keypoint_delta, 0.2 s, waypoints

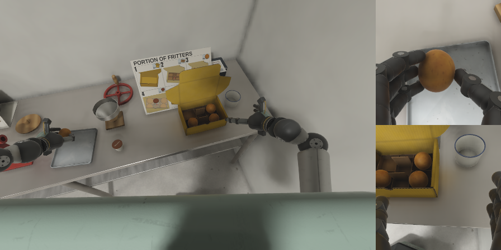R 252 616 417, -31 65 70, 93 5 36, 126, tips 0 -76 145, 23 74 147, 0 74 147, -23 74 147. L -584 686 350, -19 74 64, 97 25 0, 44, tips 0 29 144, 23 -25 146, 0 -33 147, -23 -25 146. Base. Camera 1615, 0 86 51, 100 0 0

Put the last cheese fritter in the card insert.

R500500501500500499500500499t500500500 L551494498483502493513508494t500495499i500499500m500509499r500499500 B500500500
